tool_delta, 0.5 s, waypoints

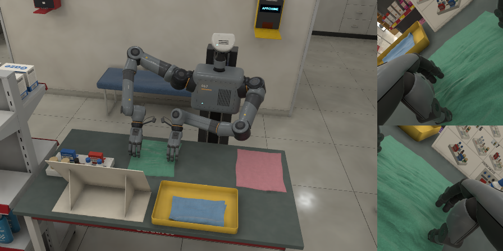R -227 1171 1501, 1 100 -1, -11 -1 -99, 48, tips 15 15 123, 26 79 126, 6 78 125, -15 75 121. L -43 1170 1484, -1 100 -1, 12 1 99, 64, tips 11 -7 124, 27 -88 126, 6 -88 126, -16 -87 122. Base. Camera 1200, 2 55 84, 100 -4 0

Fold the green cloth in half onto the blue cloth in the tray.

R497497499501499500528t501486501i501514499m500514500r499518500 L502502500500500500512t505507500i501495499m500495499r499495498 B500500500
